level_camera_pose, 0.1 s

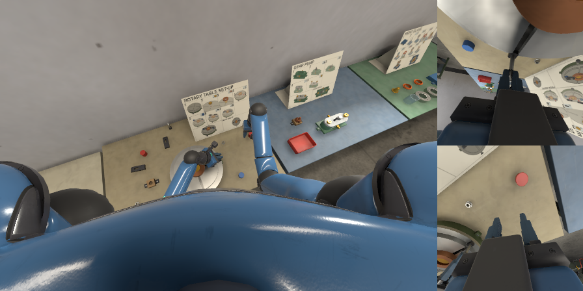R 180 761 427, 0 100 0, 100 0 5, 42. L 5 783 296, 54 77 33, -52 0 85, 8. Base. Camera 899, 0 91 42, 100 0 0
R545690357500600500600500505042 L501696324554577533448500585008 B500500500

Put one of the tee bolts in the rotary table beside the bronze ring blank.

L501697324554577533448500585028
